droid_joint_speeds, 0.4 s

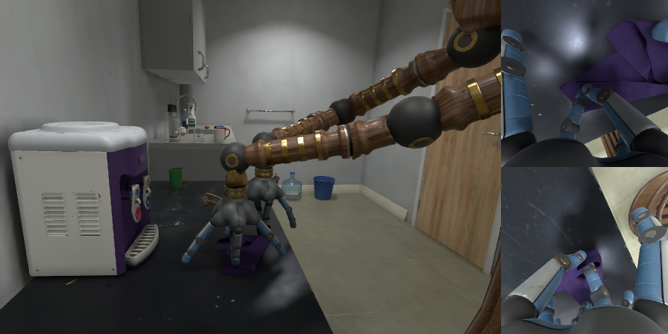R joints 64 65 -105 96 63 -79 -64, 638 -367 788, 0 0 -100, -21 98 0, 0, tips 0 -9 181, 115 0 177, -1 8 183, -116 0 177. L joints -51 61 68 36 -55 -79 112, 735 -200 776, -1 0 -100, 8 -100 0, 0, tips 0 8 181, 134 0 167, 0 -5 181, -135 0 167. Torso joints 393. Camera 774 538 1197, -10 -97 -21, -100 10 2

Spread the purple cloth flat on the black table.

[0.00, 0.00, 0.00, 0.00, 0.00, 0.00, 0.00, 1.00, 0.000, 0.000, 0.000, 0.000, 0.000, 0.000, 0.000, 0.000, 0.000, 0.000, 0.000, 0.000, -0.02, 0.00, 0.00, 0.04, 0.01, -0.02, -0.01, 0.80, 0.000, 0.115, 0.037, 0.030, 0.000, -0.022, 0.000, -0.147, 0.053, -0.017, 0.000, -0.015, 0.000]
